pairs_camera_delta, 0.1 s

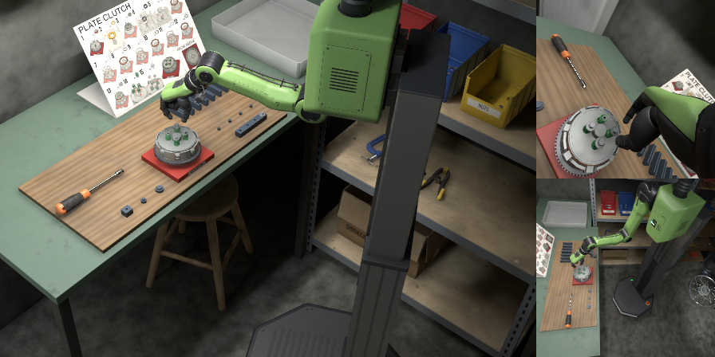R -257 -173 2090, -1 65 76, -96 -21 17, 14, tips 15 26 124, 15 67 125, 6 43 74, -10 40 66. Base. Camera 2317, 4 -73 -69

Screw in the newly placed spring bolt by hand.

position x=-2 y=+11 z=+3 rotation rx=+0.0 ry=-0.8 rz=-0.8 grip=-1 thumb thumb_x=+0 thumb_y=+0 thumb_z=+0 index index_x=+0 index_y=+0 index_z=+0 middle middle_x=+0 middle_y=+0 middle_z=+0 ring ring_x=+0 ring_y=+0 ring_z=+0
